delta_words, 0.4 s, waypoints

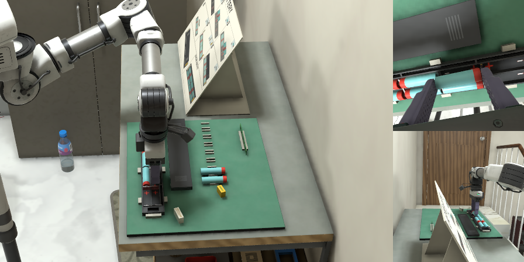R -80 1062 1162, -1 100 9, 9 9 -99, 64. Camera 1115, 2 63 78, 100 -2 0

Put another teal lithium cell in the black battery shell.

R down 6 near 2 close 7
